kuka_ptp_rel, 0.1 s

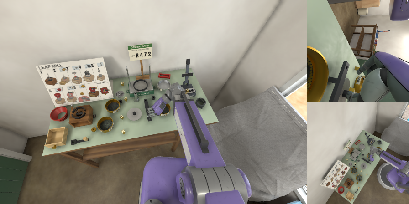R joints -8 72 38 -129 102 -1, 453 230 72, 13 74 -66, -98 18 1, 26, tips 15 17 122, 15 79 123, 6 36 87, -9 32 78, -18 32 70. Torso joints 694. Base. Camera 26 176 842, 55 4 -83, 7 -100 0

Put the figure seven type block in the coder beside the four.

PTP_REL {A1 -3.48, A2 -0.09, A3 7.3, A4 -0.78, A5 1.82, A6 -1.98}
GRIP(25.4)
